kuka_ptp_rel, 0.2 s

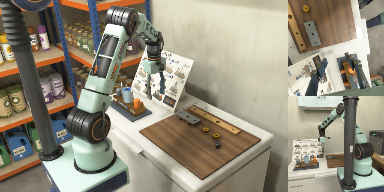R joints -18 33 15 89 -9 59 -55, 503 256 155, 0 0 -100, -100 0 0, 71. Torso joints 380. Base. Camera -235 -722 784, 50 73 -46, 81 -59 -7

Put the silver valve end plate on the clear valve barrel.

PTP_REL {A1 4.14, A2 1.29, A3 -0.63, A4 0.46, A5 -0.13, A6 -1.78, A7 -4.53}
